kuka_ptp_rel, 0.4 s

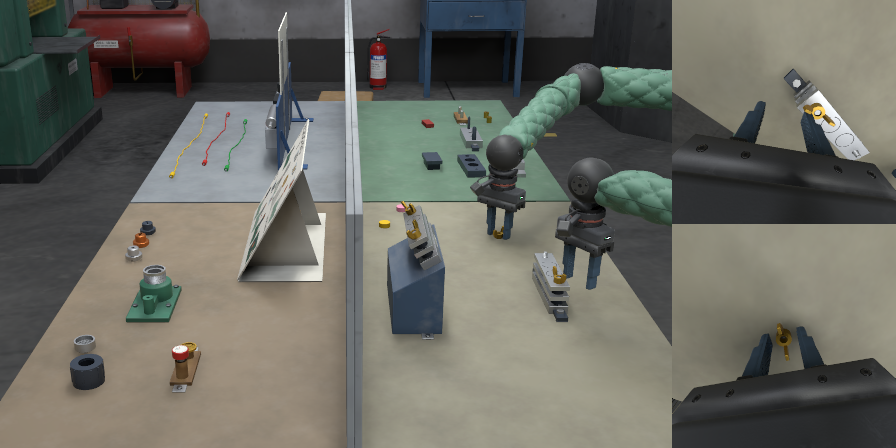R joints 91 22 -99 85 -89 81 12, 856 12 895, 0 0 -100, 78 -63 0, 36. L joints 88 66 -86 106 -91 91 77, 740 429 971, 0 0 -100, 60 -80 0, 51. Torso joints 628. Camera 1110 2035 1730, 7 -92 -38, -100 -7 -1

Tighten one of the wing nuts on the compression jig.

L: PTP_REL {A1 -0.20, A2 -2.12, A3 0.33, A4 -3.44, A5 0.07, A6 0.28, A7 7.21}
L: GRIP(50.5)
